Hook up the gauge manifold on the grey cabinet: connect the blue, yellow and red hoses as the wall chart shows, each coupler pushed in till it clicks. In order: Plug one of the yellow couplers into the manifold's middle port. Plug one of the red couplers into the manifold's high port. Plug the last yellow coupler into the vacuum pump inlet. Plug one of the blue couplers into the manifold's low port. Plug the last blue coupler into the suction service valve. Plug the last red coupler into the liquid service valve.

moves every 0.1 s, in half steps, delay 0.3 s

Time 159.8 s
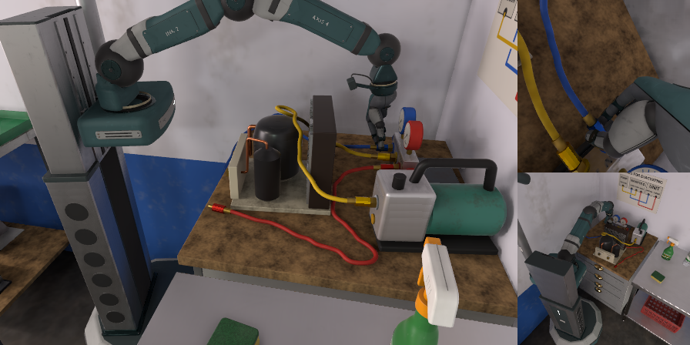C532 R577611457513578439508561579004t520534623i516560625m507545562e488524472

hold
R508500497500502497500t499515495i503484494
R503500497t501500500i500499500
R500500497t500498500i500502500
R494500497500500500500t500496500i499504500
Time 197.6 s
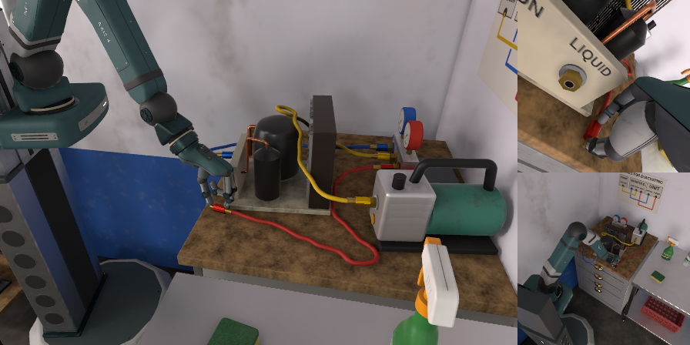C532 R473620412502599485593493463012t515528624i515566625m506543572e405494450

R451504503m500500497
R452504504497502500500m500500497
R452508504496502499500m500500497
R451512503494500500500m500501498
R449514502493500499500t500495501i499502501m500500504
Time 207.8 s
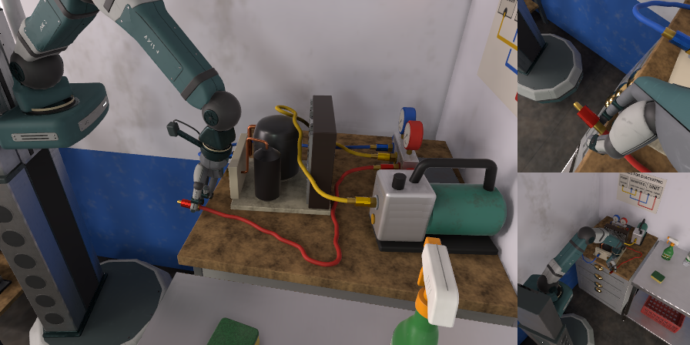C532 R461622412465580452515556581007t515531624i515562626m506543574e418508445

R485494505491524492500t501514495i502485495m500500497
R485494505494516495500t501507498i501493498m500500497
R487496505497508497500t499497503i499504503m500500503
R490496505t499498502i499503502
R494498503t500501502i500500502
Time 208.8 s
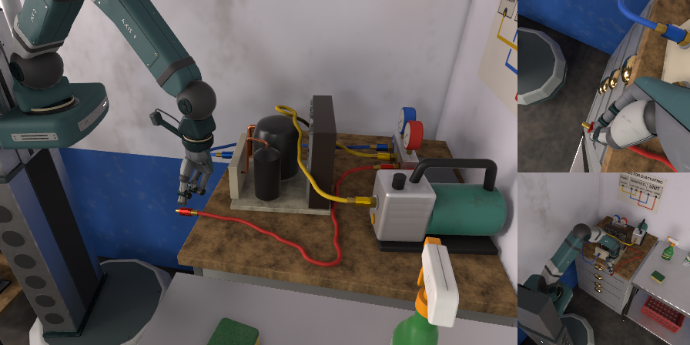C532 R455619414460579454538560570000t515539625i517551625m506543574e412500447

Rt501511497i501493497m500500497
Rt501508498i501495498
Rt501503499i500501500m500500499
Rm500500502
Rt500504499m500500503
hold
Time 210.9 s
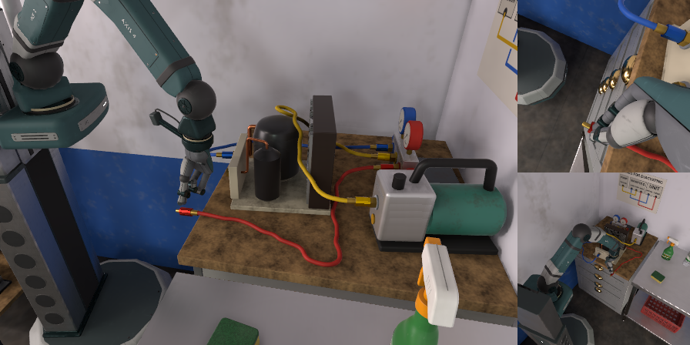C532 R455619414460579453537560570000t515539625i517550625m506543574e412500447

R504502501497474492500i498517500
R504504501497474492500i499512498
R506504500497472492500i500504499
R504504501496472493500i500500499
R504504501496474493500
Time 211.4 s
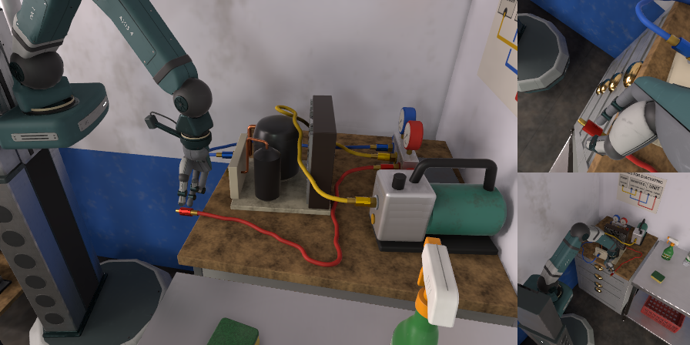C532 R457620414477580445525560576017t515525624i515569626m506544574e410498449

R504504501496474493500
R506506497496474493500
R507510493496478493500
R507518484
R506522479499498499500
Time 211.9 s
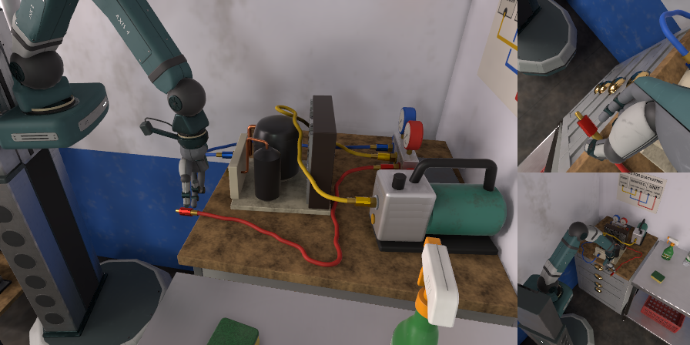C532 R459621413497579439510561578019t515523624i515571625m506544574e409496450

R506520479
R507516484500502500500
R504508490
hold
hold
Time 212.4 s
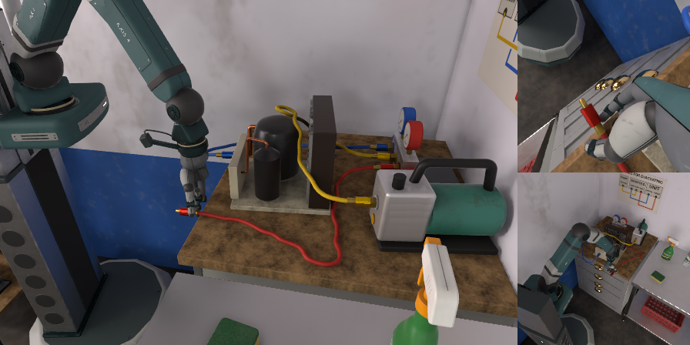C532 R461626409503578437506562578020t515523624i515571625m506544574e411500447

Rm500500501
Rt500505500i500495500
hold
Ri500495500
Rt500504500i500495500
Rt500504500i500495500
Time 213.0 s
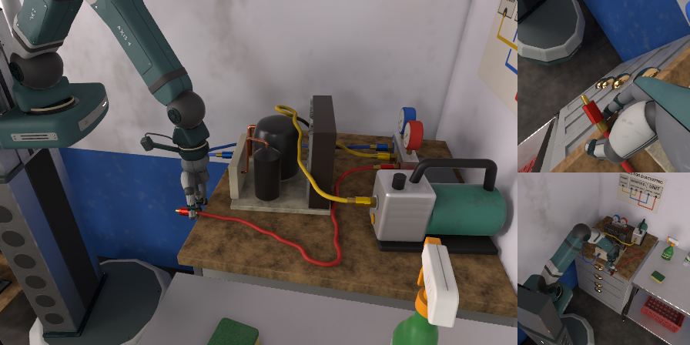C532 R461626409502578437506563578016t515525624i515569625m506543574e411500447

Rt500504500i500495500
Rt500504500i500494500
Rt500504500i501494500
Rt500504500i501494500
Rt500504500i501494500
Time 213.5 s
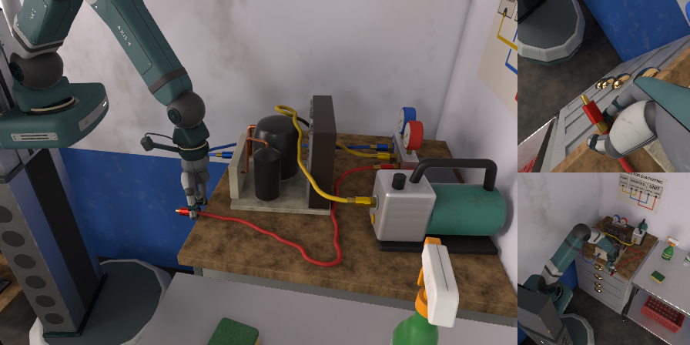C532 R461626409502578437506563578006t515531624i515561626m506543574e411500447

Rt500504500i501495500
Rt500503499i501494498m500501500
Rt501512496i502486494m500500498
Rt502520492i503480490m500500497
Rt502522491i503482491m500500497
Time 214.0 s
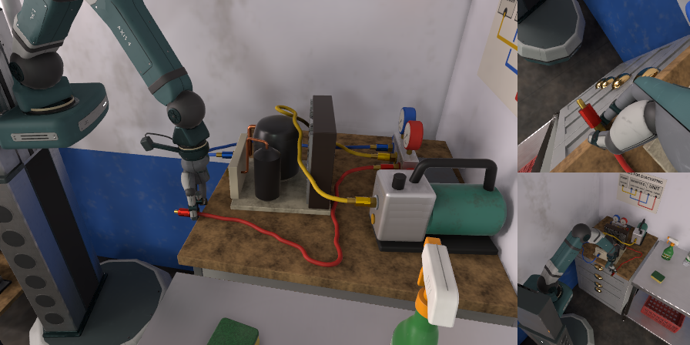C532 R461626409502578437506563578000t515535625i516556627m506543574e411500447

Rt502518492i503484492m500500497
Rm500500497
Rt502517493m500500497
Rt502511496i502490496m500500497
Rm500500497
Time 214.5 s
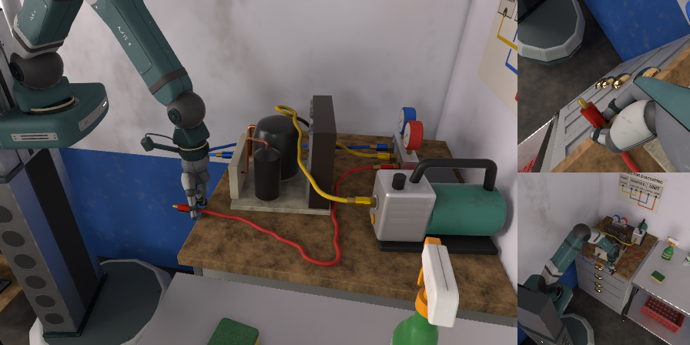C532 R461626408502578437507563578000t515540623i517549623m506543570e411500447

Rt501508497i501493497m500500497
Rt501506498i501494498m500500497
hold
Ri501494498m500501498
hold
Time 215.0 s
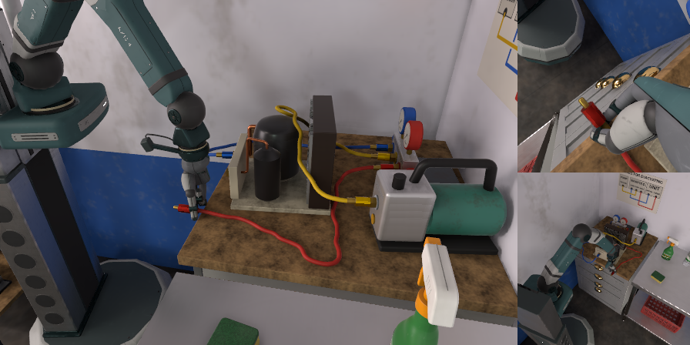C532 R461626408502578437507563578000t515540623i517550624m506543566e411500447

Rm500501499
hold
hold
R483500503503510506500t501510497i502490496
R465500505507520510500t501511496i502489495
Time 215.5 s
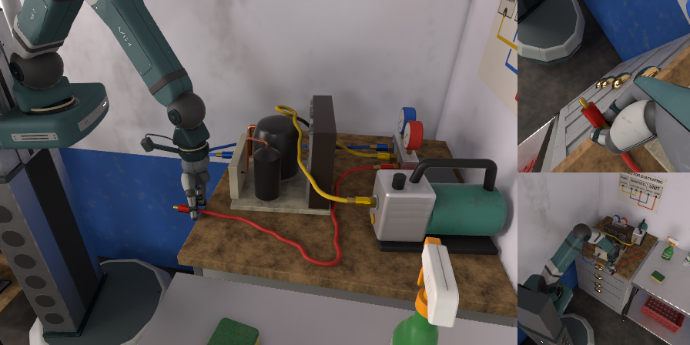C532 R461626408502578437507563578000t515539623i517550624m506545563e411500447

R451500509510528515500t501512496
R447502510511532518500t502515495i502486494
R447502510509534517500t502518493i503483492
R452500510506536514500t503521491i503480490
R465498511502536507500t504523489i503477487
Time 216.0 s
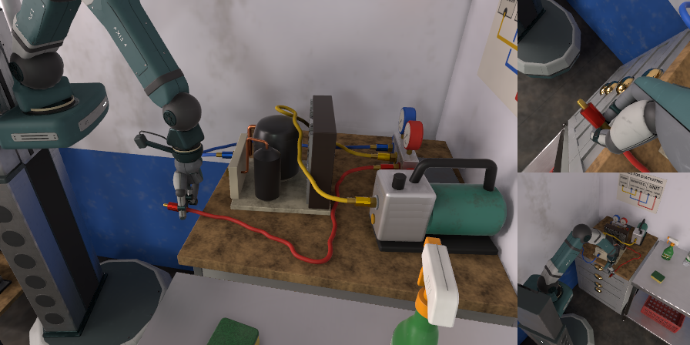C532 R451627410484581443515559579000t515540623i518549624m506545563e410500446

R478498512496538502500t504526487i504475485
R486496512494538497500t505527486i505474484
R490494510493538493500t506527486i506473484
R492494509493536493500
R490494510493536493500
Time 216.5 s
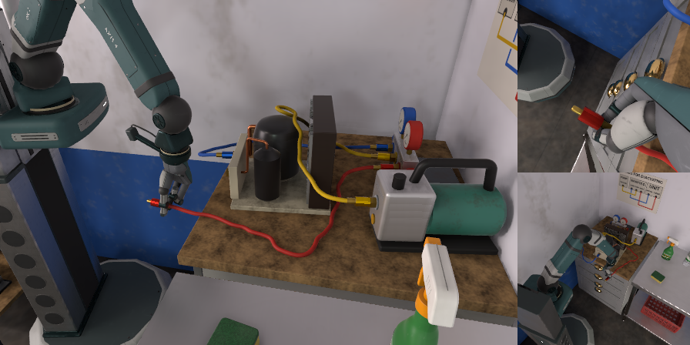C532 R442626413462580453538560571000t512542622i518548624m506545563e408498445

R492494509494538492500t507524489i505476487
R490496510494538492500t507517493i504483491m500501499
R492494509494538492500t506510497i502489496
R490494510496538493500
R490494510497538492500
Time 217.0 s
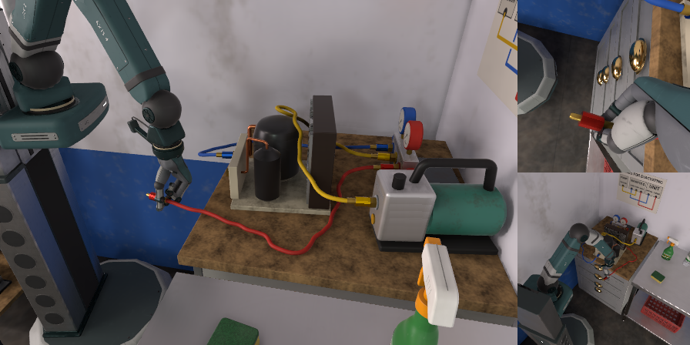C532 R440625416453580462563560549000t511542622i517548624m506545563e404495447

R492494509495536490500t505513496
R490494510495536490500
R490494510497538489500t505512496i502486494m500500501
R493494510497538489500
R496496510498536487500
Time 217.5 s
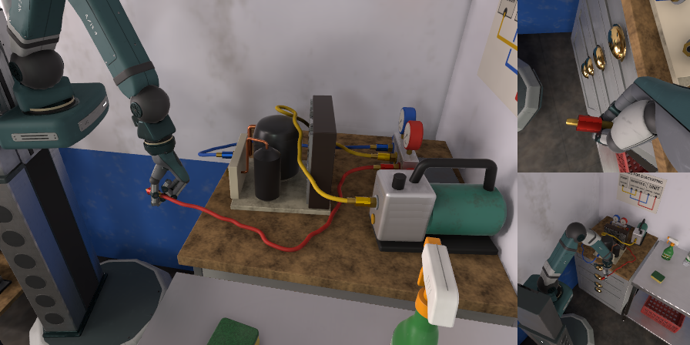C532 R437624419449583476580556523000t512541623i518549625m506546562e400491449

R502496510497536486500
R507496510497536483500t505516494i503483492
R510496512497534480500t506519492i504480490
R510496512497534480500t506522490i504477488
R510496512498534479500t508525488i505475486
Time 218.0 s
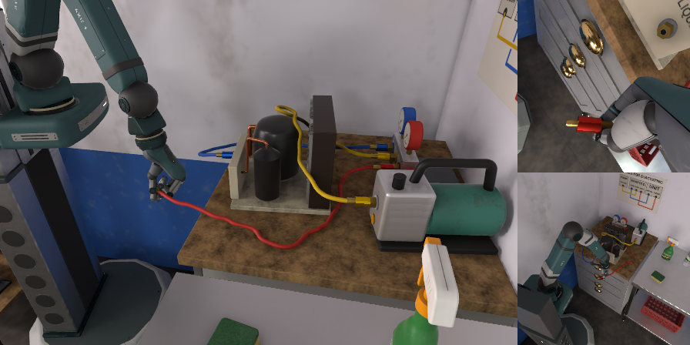C532 R437623422454588491589546493000t511541623i517549625m506546563e397488451

R510496512499532477500t508527487i505473484
R510498512499532477500t509528486i506472483
R509498511502532477500
R507496512502532477500i505476485
R507496512503532476500t511525488
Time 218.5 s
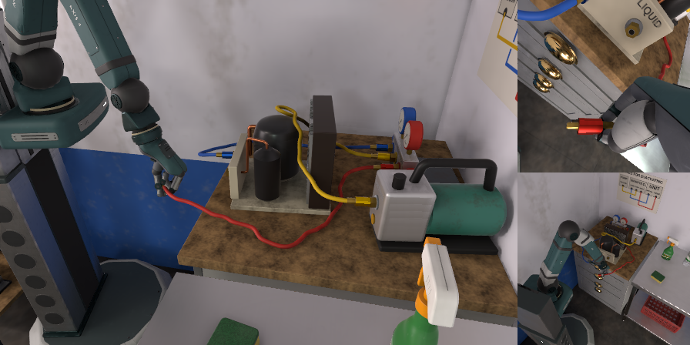C532 R441622426470595501590528466000t508544621i518544623m506546563e394486454

R507498512503532476500
R509498511506530476500
R509498511506530476500
R509498511509530476500
R507498510514532483500i504482488
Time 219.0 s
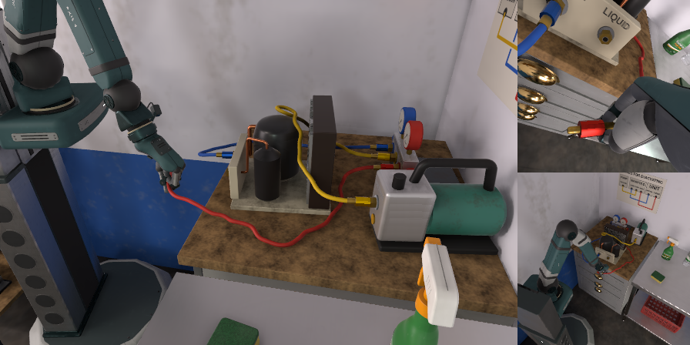C532 R444622429492599510581512443000t507545621i518542622m506546563e393485456

R507498504518532489500
R508496500523532496500
R508496500523530502500
R510494498523530505500
R510494498524532506500
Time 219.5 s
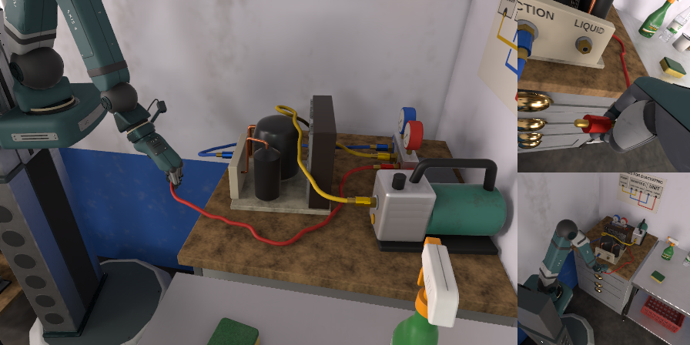C532 R448621431509597521566510425000t507548619i519537619m506546563e394485456

R510494498524532506500
R508496500521532506500
R508496500521532506500
R510494498520534508500
R510494498520534511500
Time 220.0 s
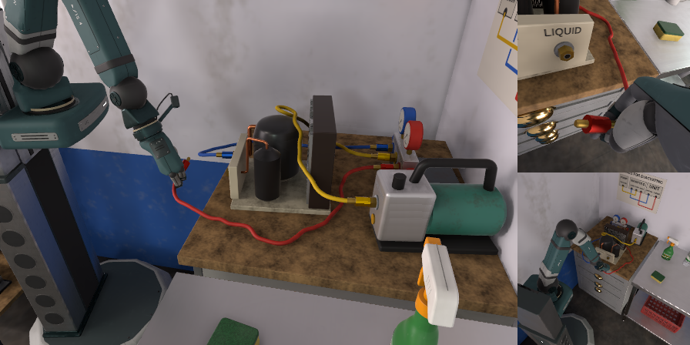C532 R451619433513591539540532414000t507548619i519537619m506546563e394485456

R508494500519534509500
R508494500517534511500
R508494500517534511500
R510494501516536512500
R510496501516536512500
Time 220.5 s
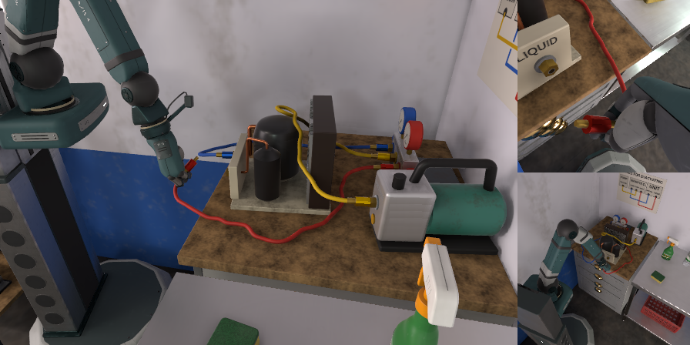C532 R454618433520585550510549413000t507548619i519537619m506546563e395486456

R509496503515536514500
R510494504512536514500
R510492504512534514500
R511494502510534515500
R510496504509530514500
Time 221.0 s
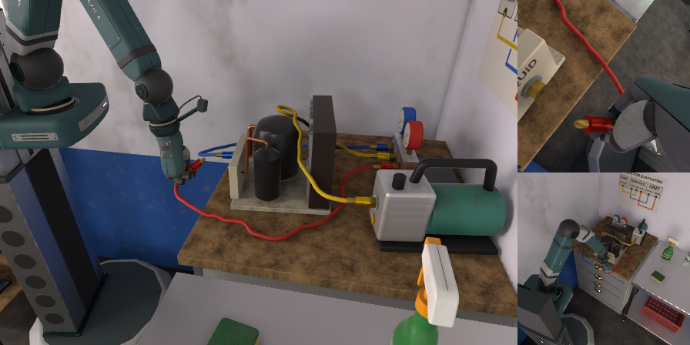C532 R457616434527580553478559422000t507548619i519537619m506546563e398488456

R509496503506524511500
R503496503504516507500
hold
hold
hold
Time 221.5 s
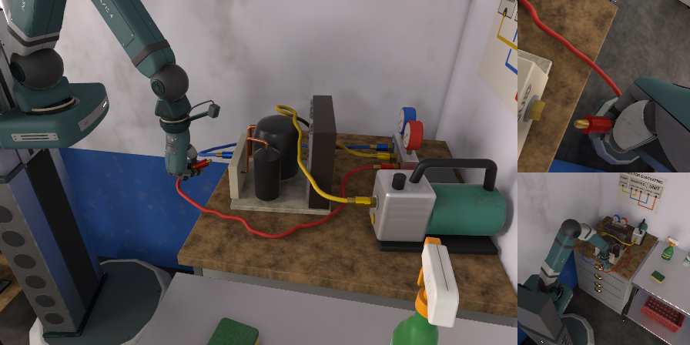C532 R460615435530580552455560434000t507548619i519537619m506546563e401490455

R503502500503500508500
R506506500508500515500
R510508501511502521500
R509508503511502524500
R507506501511502524500
R507506501509502522500
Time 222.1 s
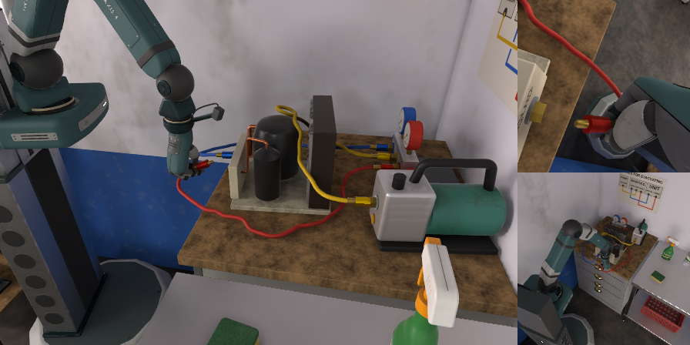C532 R460616435525580555451559436000t507548619i519537619m506546563e405493454

R506506500509504522500
R504506498509504520500
R503504497508502518500
R501502496506502514500
R500502497
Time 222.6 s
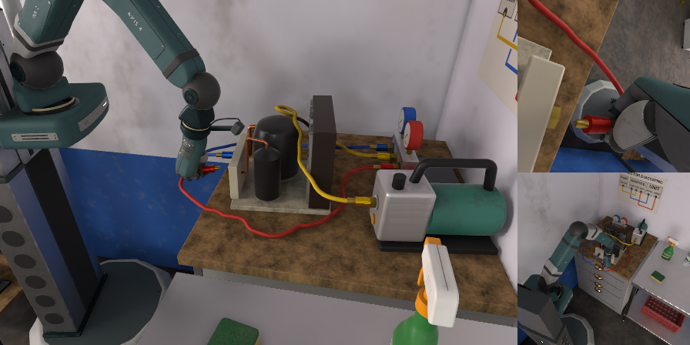C532 R462618436509578562438553442000t507548619i519537619m506546563e414501451

hold
hold
hold
R503500497
R506498497
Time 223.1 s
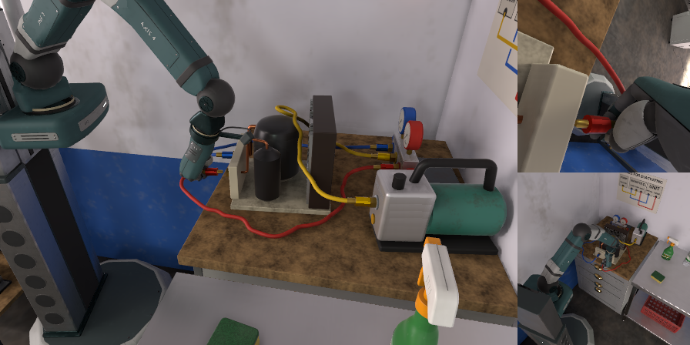C532 R463618436504577564434550444000t507548619i519537619m506546563e416504450

R508498497501500501500
R508500497
R510500495500500500500
R508500497
R508498497
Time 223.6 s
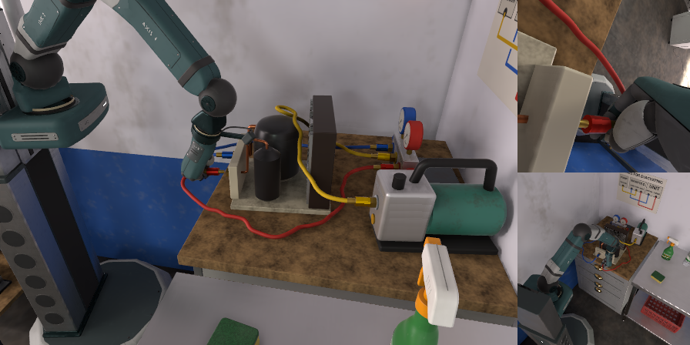C532 R464618436503576564434550444000t507548619i519537619m506546563e418505449

R507500498
hold
hold
hold
R507500498500500500500
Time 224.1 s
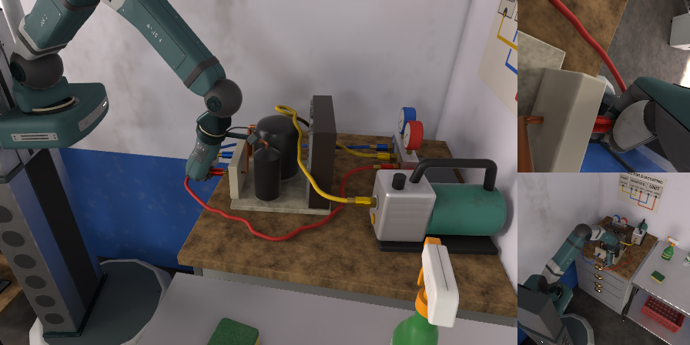C532 R466618436503577564434550443000t507548619i519537619m506546563e418506449

R511500497
R514500497
R515498495500500500500
R517498497
R517500497
R513500498
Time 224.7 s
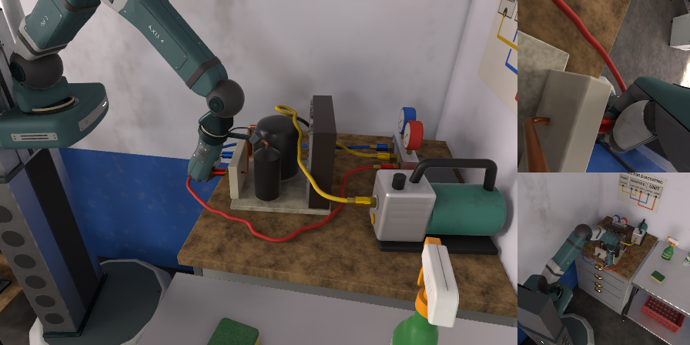C532 R467618435503577564435550443000t507548619i519537619m506547563e419507449

hold
hold
R508500500t511517493i502489493
R506500500t509499500i499507502m500499503
R503500500t505479504i497527506m500497506
R500502500t504472505i496538506m500497510
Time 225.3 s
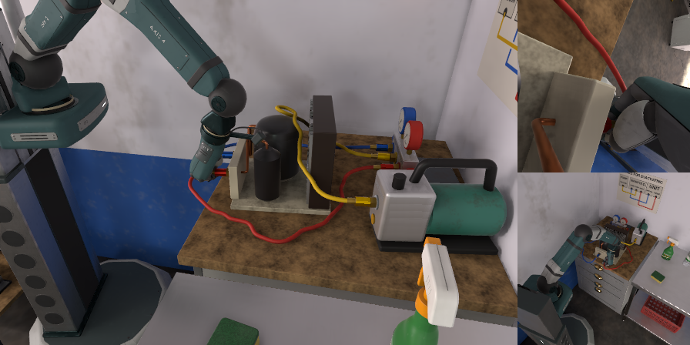C532 R469618435503577564435550443000t507548619i519537619m506547563e419507449

R499502501t505470504i496535504m500498510
Rt506482502i498517501m500500508
Rt504494500i499504500m500501508
Rt502501500
Ri500499500m500501507
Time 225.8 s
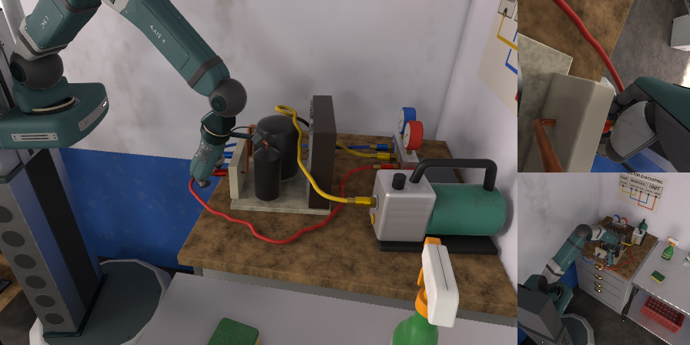C532 R469618435503577564435550443024t512520624i515574625m506543570e419507449

hold
R500504500
R502488489500502500500
R506470476500504500500m500502504
R504450460500508500500
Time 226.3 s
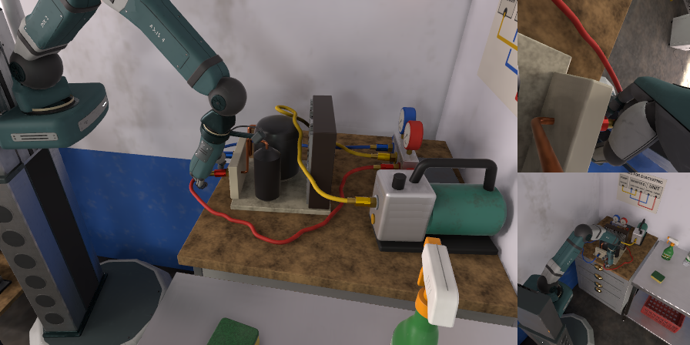C532 R468617435503577564434550443026t515518624i515576625m506543575e419507449

R496438452500508497500m500501498
R478434463497502486500m500500497
R461434480492496476500t500494500i500506500
R450436497488490469500t500482500i500518500m500499498
R448438506486488468500t500472499i500528498
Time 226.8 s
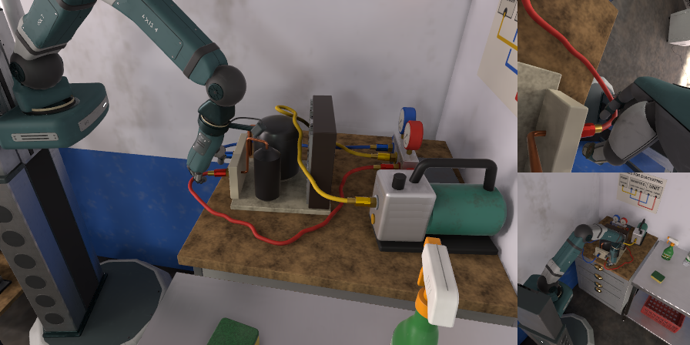C532 R469607427508577564433551446027t515518624i515576626m506545577e413501447

R448442517486484471500t500476499
R448446526485482472500i501512498
R449448531485482472500
R449450531484482474500
R456456527485484478500
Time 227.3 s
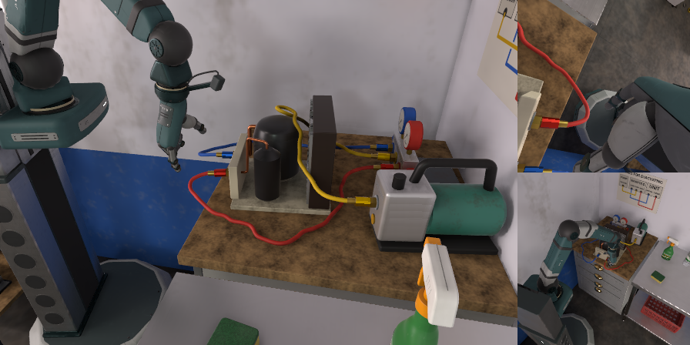C532 R456591427523579557454560434069t515490624i515603624m506544575e388482459

R464464521488488483500
R478478512493494490500
hold
hold
hold
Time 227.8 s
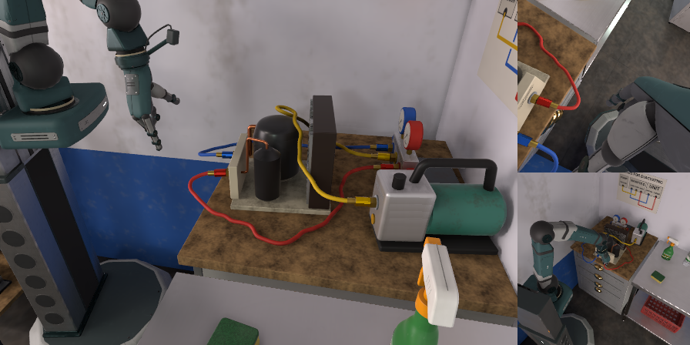C532 R445579433532581550476558422072t515488623i516606624m506544575e367475472

hold
hold
hold
hold
hold
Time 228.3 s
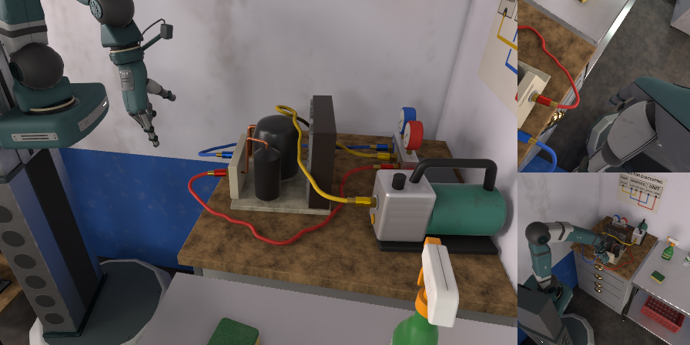C532 R445579434532581550477558422072t515488623i516606624m506544575e367475472

hold
hold
hold
hold
hold
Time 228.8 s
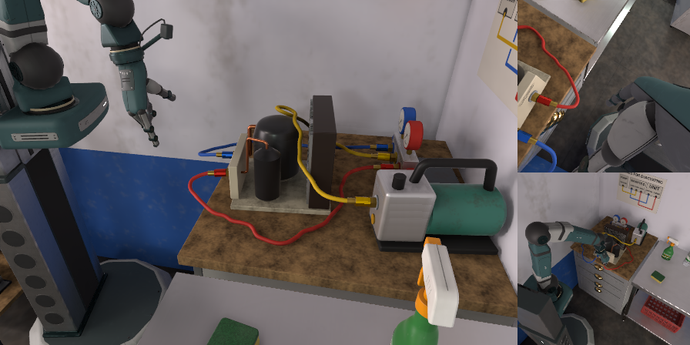C532 R445579434532581550477558422072t515488623i516606624m506544575e367475472

hold
hold
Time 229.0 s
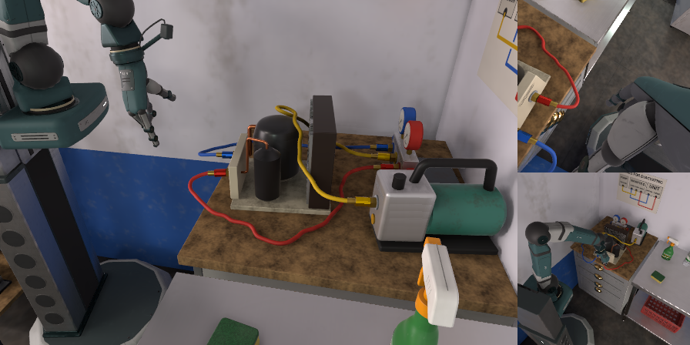C532 R445579434532581550477558422072t515488623i516606624m506544575e367475472

hold
hold
hold
hold
hold
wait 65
done
